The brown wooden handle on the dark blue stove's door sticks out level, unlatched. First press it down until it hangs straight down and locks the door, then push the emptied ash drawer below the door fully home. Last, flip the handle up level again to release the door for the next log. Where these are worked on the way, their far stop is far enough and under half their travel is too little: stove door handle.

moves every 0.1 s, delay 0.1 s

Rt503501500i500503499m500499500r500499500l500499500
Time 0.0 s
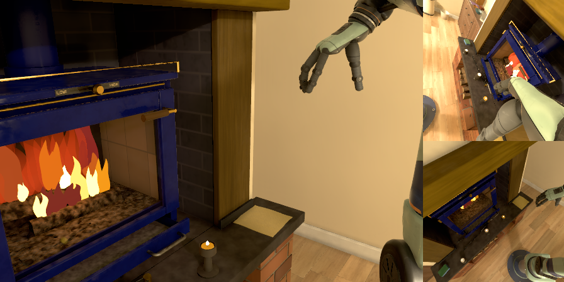C517 R568528444500600500400500490096t515488623i521606624m504606625r487607622l472604602e579491358

Rt500514502i502509496m500485501r500490501l500489505
Rt498525502i502507497m500482501r499482503l498485507
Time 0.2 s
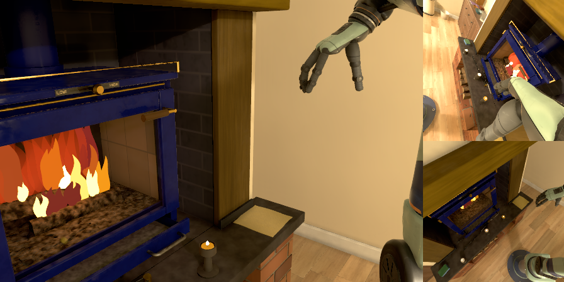C517 R568528444500600500400500490096t517489623i521607624m504605625r487606622l472603603e579491358

Rt498541501i502507497m499485502r497481502l496484506
Rt501541496i502507496m499482498r497482500l497483504
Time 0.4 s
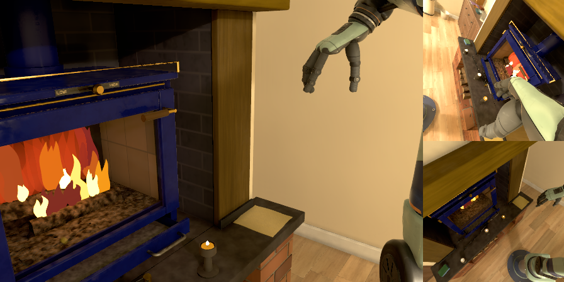C517 R568528444500600500400500490078t515507626i523611622m504591626r487593624l470592608e579491358

Rt505542488i501507496m500482497r499482499l498483503
Rt507539480i501507496m501483496r501482498l501484501
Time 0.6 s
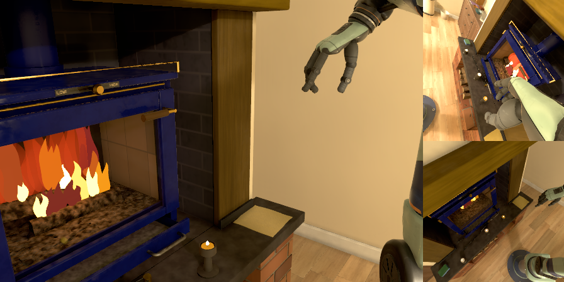C517 R568528444500600500400500490038t516542621i524615620m503577625r484578623l468578611e579491358

Rt508534475i501507496m501484494r502483496l504485500
Rt507527474i501507496m501484494r502484495l505485498
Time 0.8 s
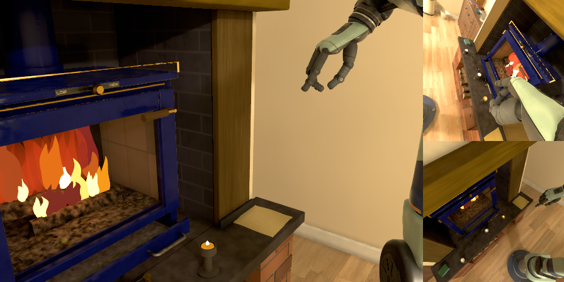C517 R568528444500600500400500490010t521567606i524618619m504566622r486566622l470567612e579491358

Rt505517481i501507496m501485492r502484494l505486497
Ri500507495m501486491r502485493l505486496
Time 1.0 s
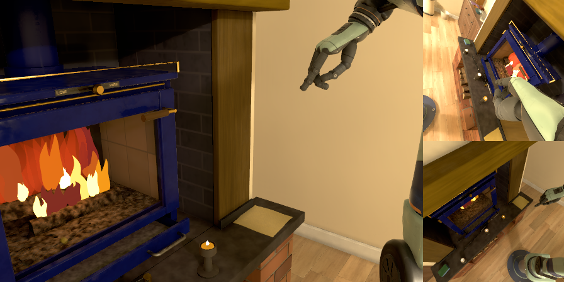C517 R568528444500600500400500490000t525578594i525620618m504558618r487558619l472560610e579491358

Ri500507495m500487490r502486491l506487495
Ri500507495m500488490r502487490l505487494
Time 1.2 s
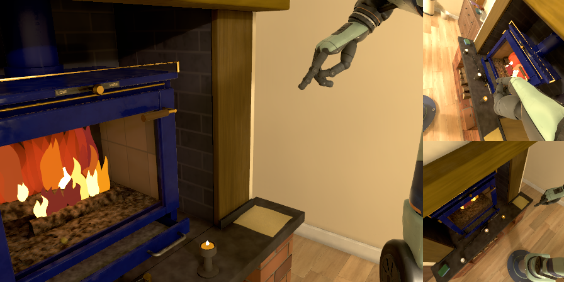C517 R568528444500600500400500490000t527584588i525623616m505549612r488548614l476551608e579491358

Rt504500500i501507495m500489489r502488490l504488493
Rt505500500i501506495m500490488r502489489l506488492
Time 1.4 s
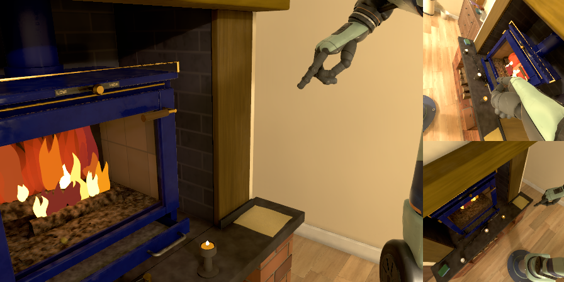C517 R568528444500600500400500490000t527583588i525627613m505541605r490540607l475544605e579491358

R495501501500501500500t505500499i501506495m500491488r502490488l507489492
R487504504500502501500t505499499i501506495m500492488r501491488l509493492
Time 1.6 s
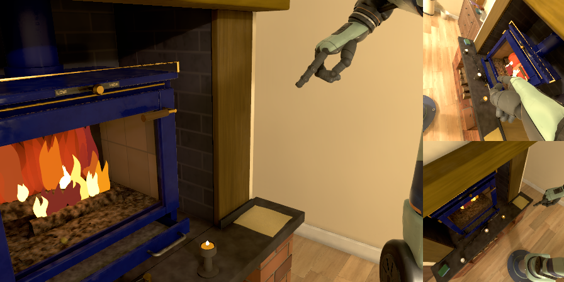C517 R568528444500600500400500490000t531584588i525630611m505534597r491532600l475534599e579491358

R473508507501505502500t504499499i501506494m500494488r501492487l507498495
R461512510501508503500t497499501i501506494m500497490r500495489l504498496
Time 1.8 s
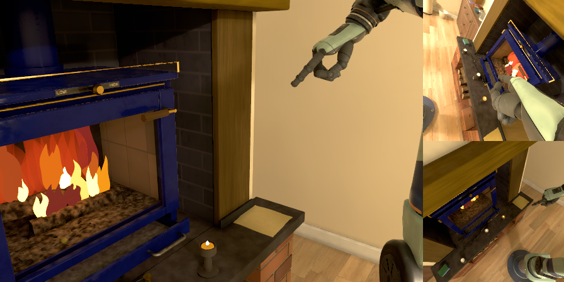C517 R565528445499600500400500492000t534583586i526634607m505529589r492526592l481531595e579491358

R450515511501511505500t494500501i500506494m500500493r500498492l504499495
R445517512502514506500t494500501m500502495r500500494
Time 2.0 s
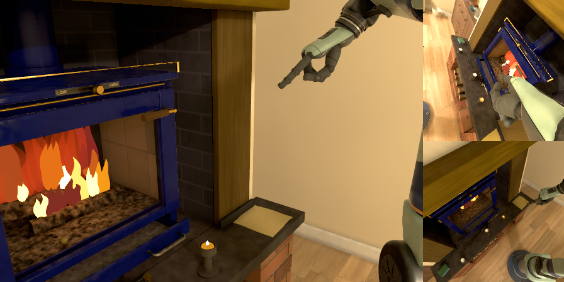C517 R558531447498600501400498497000t533583587i526636606m505528582r492523585l482530593e579491358

R441518511502516507500t496501500i500505494m500502495r500501494l503499496
R439519511503518507500t497501500i501505494m500502495r500501495l504499495
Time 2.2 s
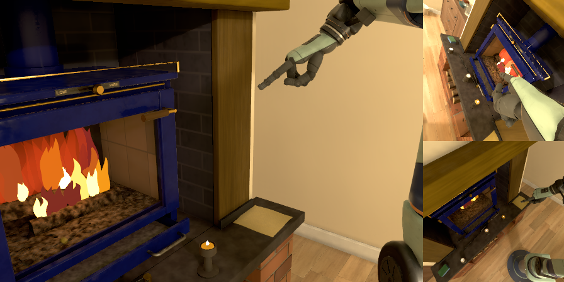C517 R549534450494600502400494505000t529583587i526640602m505529579r492524581l482529590e579491357

R439520510502518507500i501505494m500502495r500501495l503499495
R439520510503519508500t499500500i501505494m500503496r500502495l503499495
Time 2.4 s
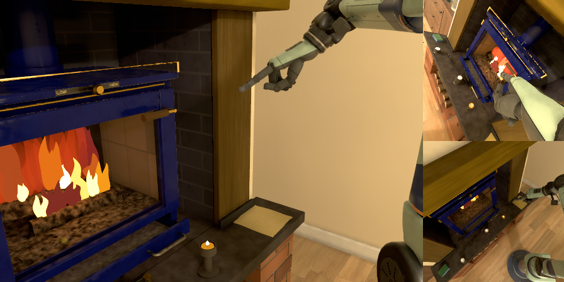C517 R535538453490599504402489518000t527584587i527643598m505531575r492525576l482528587e579491354

R438519510503519508500m500503496r499502495l503499495
R438519511503519508500m500503496r499502495l502500495
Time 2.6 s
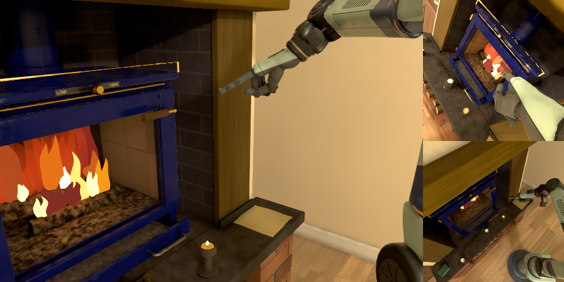C517 R525541455486599507406485529000t526584587i527645595m505533572r492526572l483527584e579491354

R438519512503518507500m500503496r499502496l502500496
R439519513503517507500m500503496r500503496l502500496
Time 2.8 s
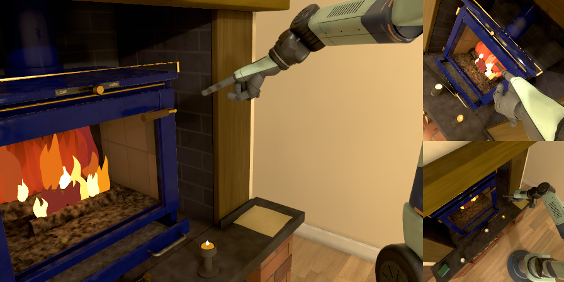C517 R517544457484598509409482537000t526584587i527645595m505534570r492527570l483527581e579491354

R438519514503517507500m500503496r500503496l502500495
R439519517503516507500i500499500m500504496r499503496l502500495
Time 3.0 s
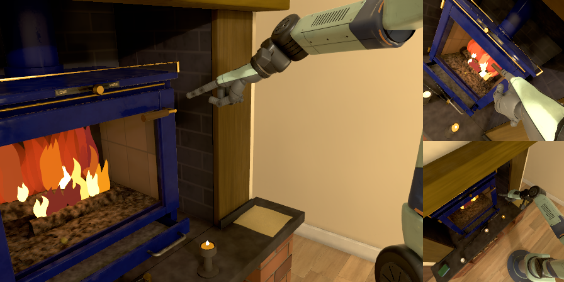C517 R506547459481598512414478545000t526584587i527645595m505536567r492529567l483527579e579491356

R440518518502515506500r499503496l501501495
R442518520502513506500i500501499r499503497l501501496
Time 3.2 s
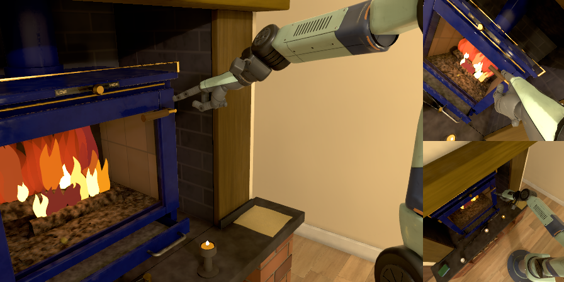C517 R496550463479597515419474553000t526584587i527644597m505539565r491531564l483527576e578491360

R449515520502510505500i500503496r499504497l501501496e485505536
R461512518i500503497r499504497l501501495
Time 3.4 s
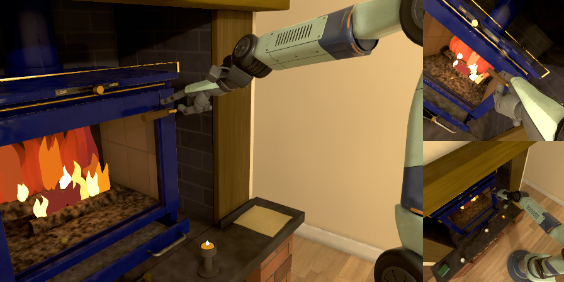C517 R486553467477596517424472559000t526584587i527644597m505540564r491534562l483528573e576492366

R476506513r500503497l501501495
R488503507i500499500l501501496
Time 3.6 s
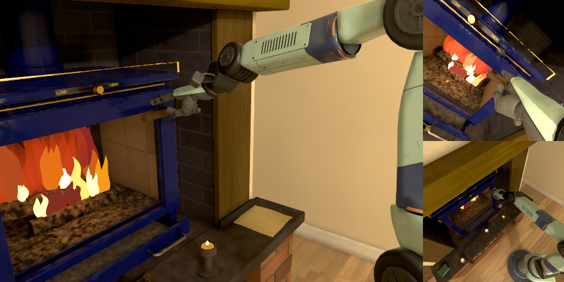C517 R480555470477595519427470561000t526584587i527645595m505540564r490536560l482528570e573493373

Ri500498502l501501496
Rl500502496
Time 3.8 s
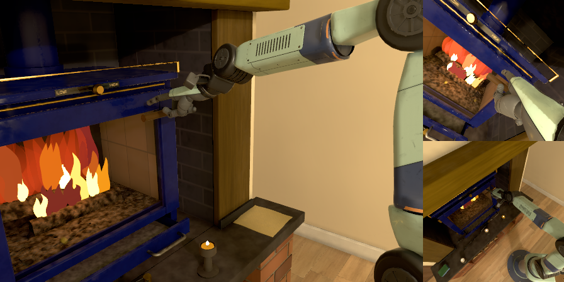C517 R478556471476595519427469561000t526584587i527644595m505540564r491537558l482529568e572493375

Rl500502496
Rl500502496
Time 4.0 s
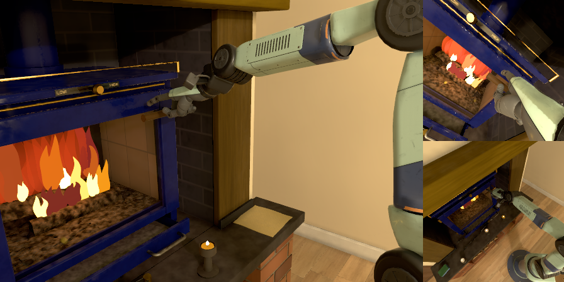C517 R478556471476595519427469561000t526584587i527644597m505540564r491537558l482530565e572493375

R498504501l500502496
R494510503l500502496
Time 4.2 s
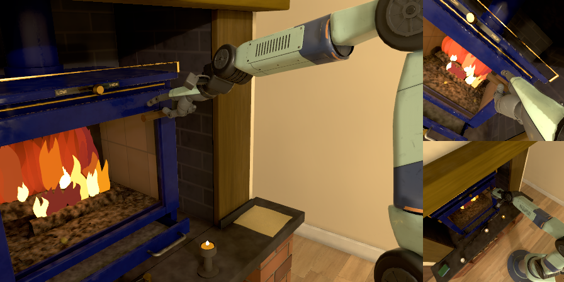C517 R478556471476595520427469561000t526584587i527643597m505540564r491537558l481531563e572493375

R492519503l500502497
R493526501l500503497
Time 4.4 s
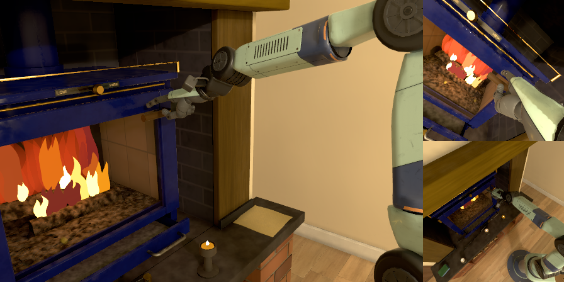C517 R476558472476595520427469561000t526584587i527643597m505540564r491537558l481532560e571493376

R496533500l500503497
R499538502l499503497
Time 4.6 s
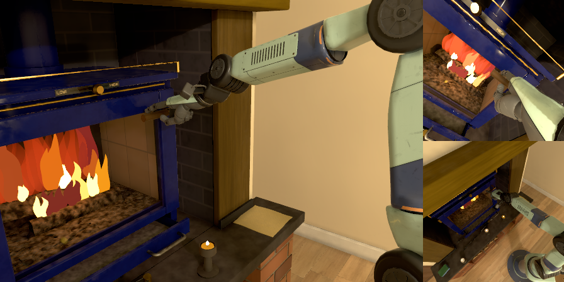C517 R475562472476595520427469561000t526584587i527644596m505540564r491537558l480534558e570494378

R504541506i500497503l499503497
R508542511i500495506
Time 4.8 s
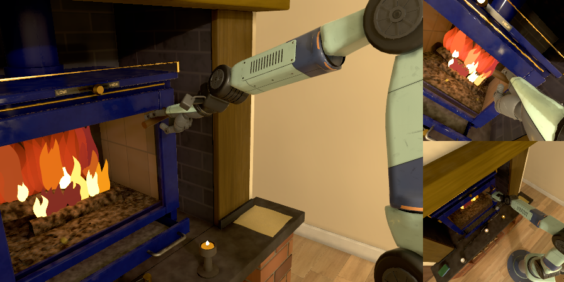C517 R475568472476595520427468561000t526584587i527646594m505540564r491537558l479536556e570494380

R512539517i499493509
R516536522i498493508
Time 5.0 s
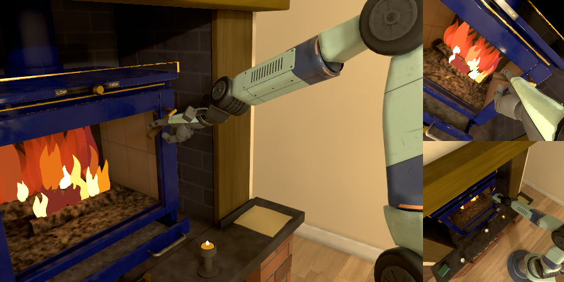C517 R477576475476595520427468560000t526584587i528644596m505540564r491537558l479538555e571496387

R520530526i496491510
R522524529i495493507
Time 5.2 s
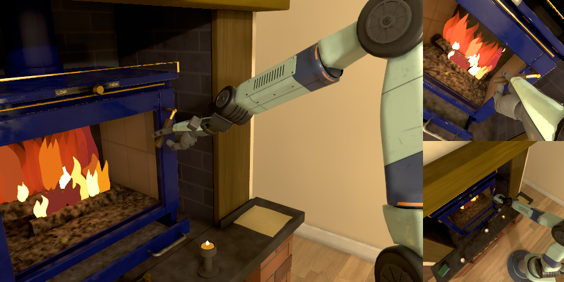C517 R479581478476595520427468560000t526584587i528642599m505540564r491537558l479538555e572497390

R522517528i494496504
R519512525i493500499
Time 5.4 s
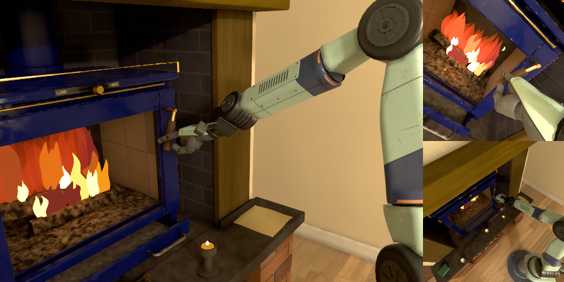C517 R482584482476595520426469560000t526584587i527639602m505540564r491537558l479538555e575499395

R514507518i494505494
Ri494508490
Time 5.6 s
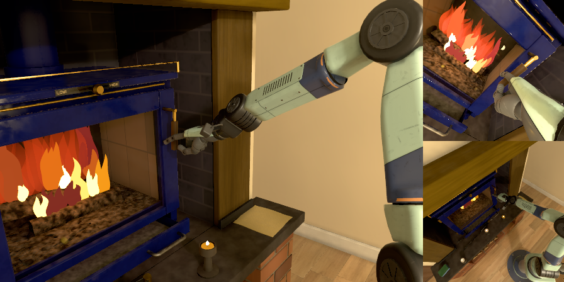C517 R485586486476595520426469560000t526584587i526640600m505540564r491537558l479538555e577501399

Ri495508489
R504499505i493506491
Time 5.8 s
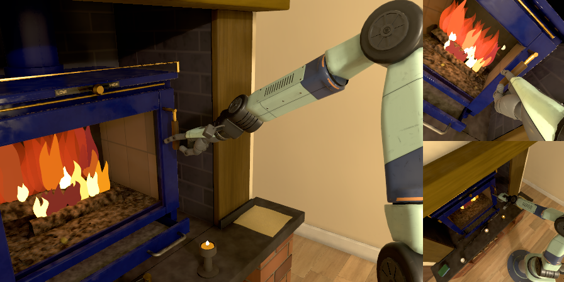C517 R486587487476595520425469559000t526584587i528645595m505540564r491537558l479538555e578502401

R503498505499503501500i492503495
R503497505i490500501
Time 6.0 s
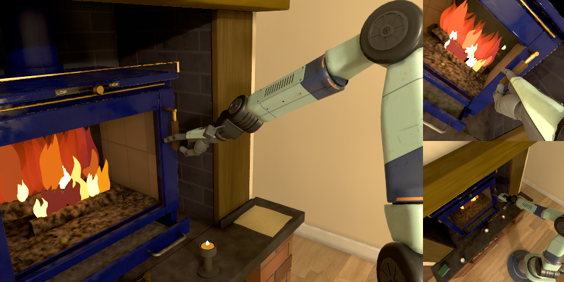C517 R486587487477595520425469559000t526584587i528647592m505540564r491537558l479538555e578502401

Ri489496506
R502500500i488495507
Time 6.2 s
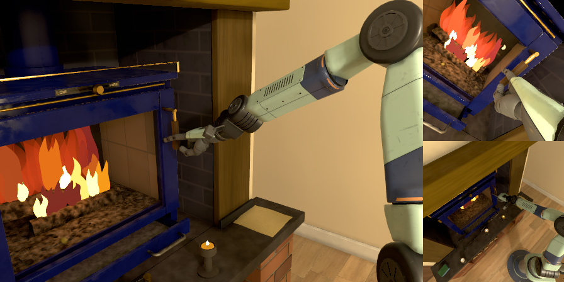C517 R486587487477595520425469559000t526584587i528647592m505540564r491537558l479538555e578502401

R501505492498503501500i488489512
R498513479497503499500i489492508
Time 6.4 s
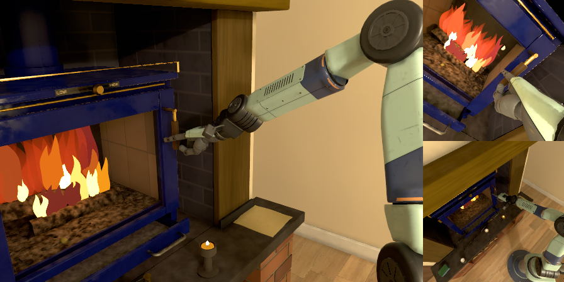C517 R486587486477595521425469559000t526584587i525645595m505540564r491537558l479538555e578502400

R496521467495502497500i494496504
R493528457494502495500i503504495
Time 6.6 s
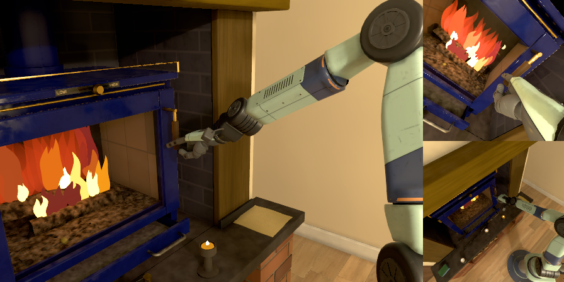C517 R486589483478595520426470560000t526584587i517638602m505540564r491537558l479538555e578501399

R492534454493501493500i508504495
R492537454492501491500i508503497
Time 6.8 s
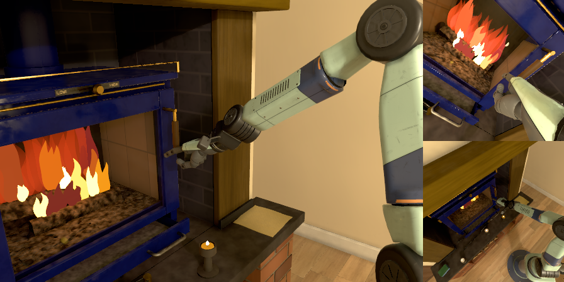C517 R484594475481597516426475562000t526584587i520641599m505540564r491537558l479538555e575500396

R493540457492500489500
R493540459491500488500i502501499
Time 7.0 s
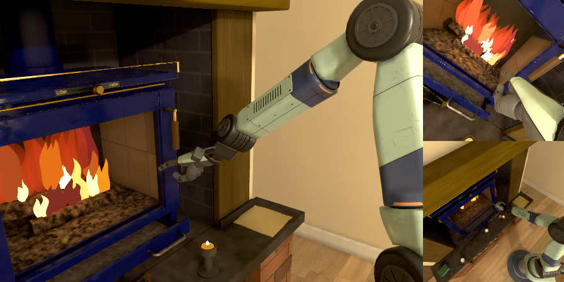C517 R483601467486598511425482563000t526584587i526643597m505540564r491537558l479538555e569499393

R492541461491500488500
R491542463491500489500
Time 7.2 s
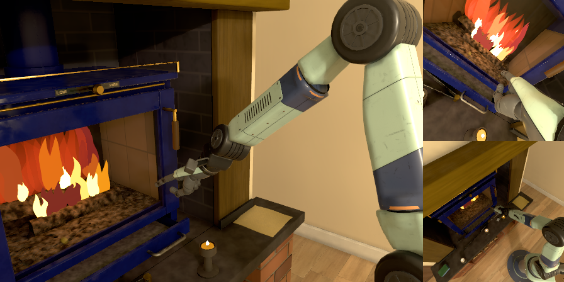C517 R481608460492600506424490564000t526584587i527643597m505540564r491537558l479538555e562498390

R490543464492500489500
R489544466492500489500
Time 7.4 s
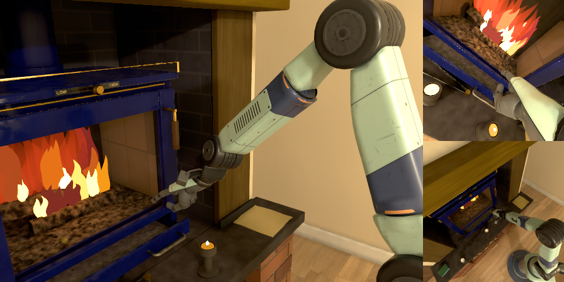C517 R480615453499600500423499564000t526584587i527644597m505540564r491537558l479538555e555499388

R487545467492500490500
R487545472493500491500
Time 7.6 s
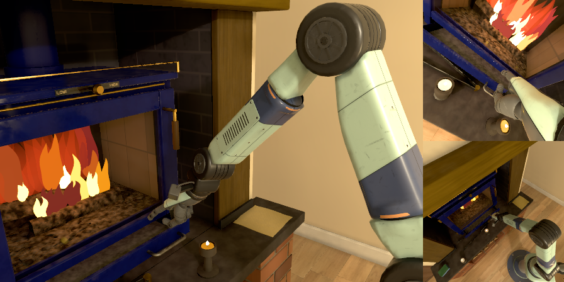C517 R478623447505600495424507564000t526584587i527644596m505540564r491537558l479538555e548501387

R487543475495500493500
R488539483497500495500
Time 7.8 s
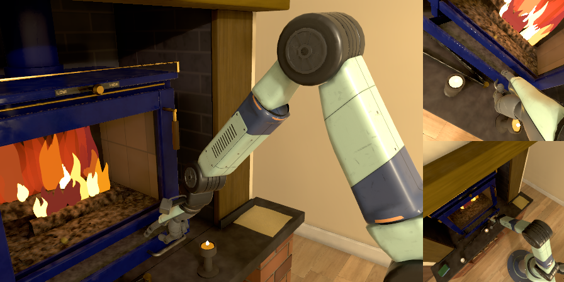C517 R476631442510599491424514564000t526584587i527644596m505540564r491537558l479538555e541504387

R489537491
R489530501
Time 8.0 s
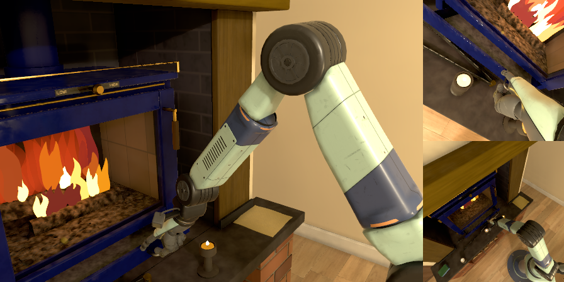C517 R474638439513599489424517563000t526584587i527644596m505540564r491537558l479538555e534508387

R488521509
R484511516
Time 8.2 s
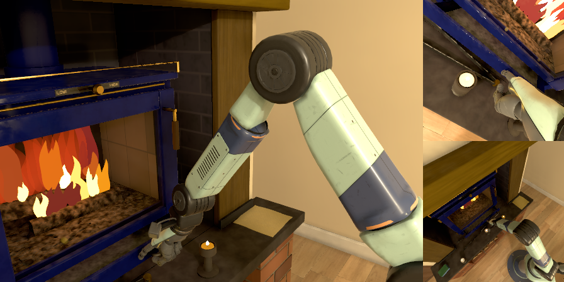C517 R472643439514598489425518563000t526584587i527644596m505540564r491537558l479538555e530511389

R479505519
R473501522
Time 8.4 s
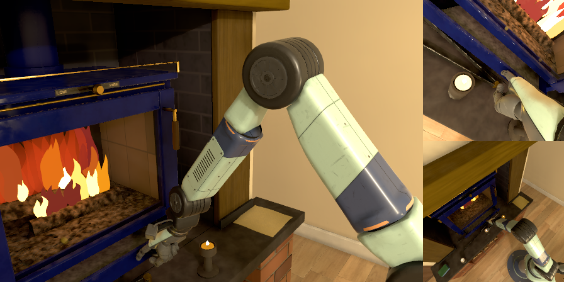C517 R469645442514598489425518563000t526584587i526642599m505540564r491537558l479538555e528514391

R468500525i501504496
R469500525i500506493
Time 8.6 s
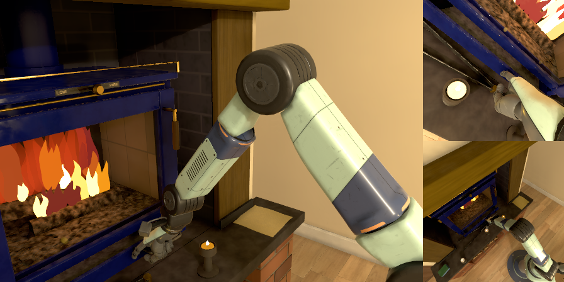C517 R465645446513598489425518563000t526584587i527641599m505540564r491537558l479538555e526516393

R471500523i500507491
R476499519i500505493
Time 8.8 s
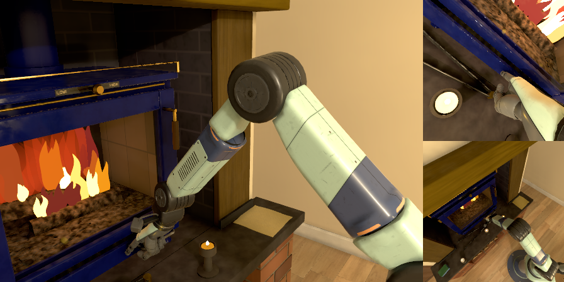C517 R459645450514598488425518563000t526584587i527643598m505540564r491537558l479538555e522519395

R481499515i500505493
R487499510
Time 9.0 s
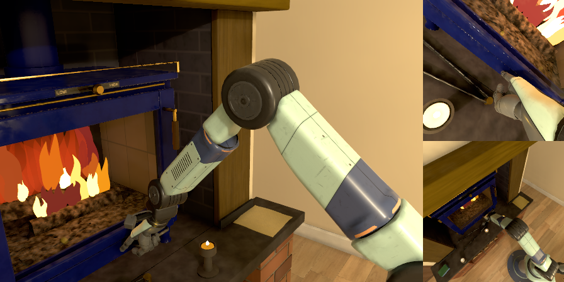C517 R456645454514598488425518563000t526584587i527643598m505540564r491537558l479538555e520522396

Ri500505494
Ri500505494
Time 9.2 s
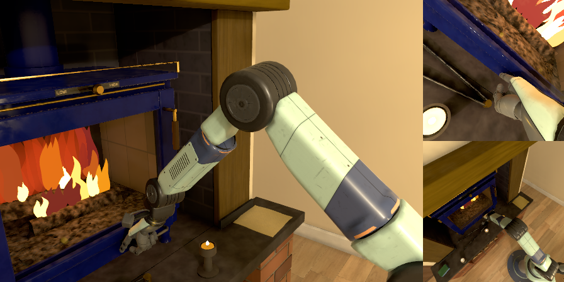C517 R454645455513599489424517563000t526584587i526637605m505540564r491537558l479538555e519524397

Ri501505494
Ri501505494
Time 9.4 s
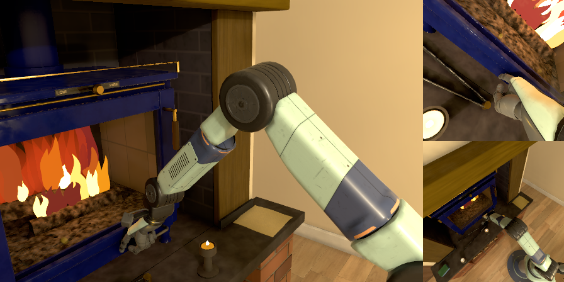C517 R453645455513599489424516563000t526584587i526633607m505540564r491537558l479538555e519524397

Ri501508492
R504498501i501512488
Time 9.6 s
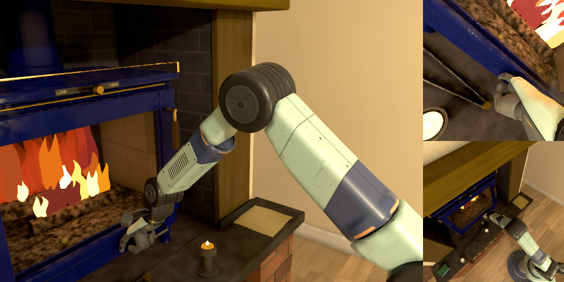C517 R453645456513599489424517563000t526584587i526633607m505540564r491537558l479538555e519524397

R512493500i500513487
R523485504501500501500i500513487
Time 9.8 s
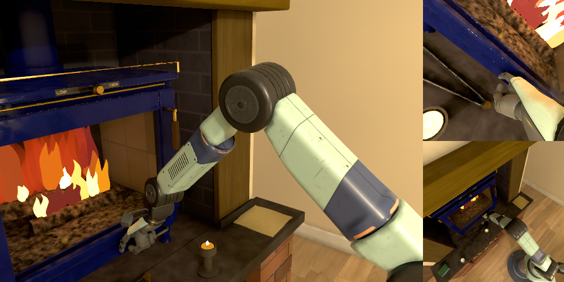C517 R454645455513599489424517563000t526584587i527635605m505540564r491537558l479538555e519524397

R533476511502500503500i499512486
R540471520504500506500i499511485
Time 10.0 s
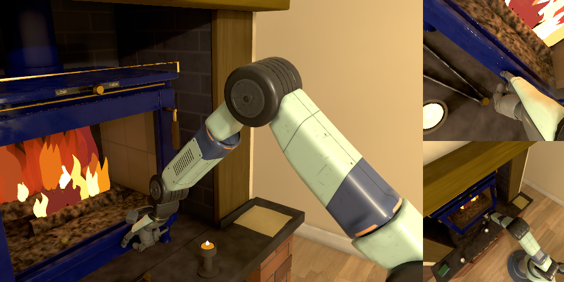C517 R459641456512599490424516563000t526584587i527644596m505540564r491537558l479538555e524520397

R542468527505500507500i499508488
R541466532507500509500i499506491
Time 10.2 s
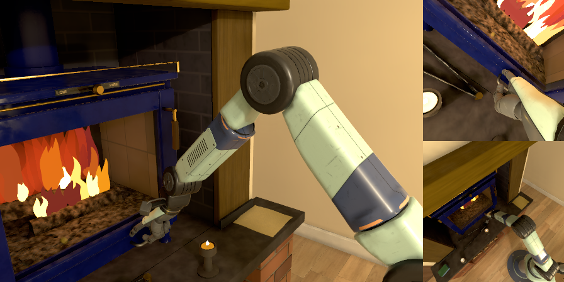C517 R465637459509599492424512563000t526584587i526648591m505540564r491537558l479538555e528517398

R539467534507500509500i500498503
R538467535508501510500i501493509
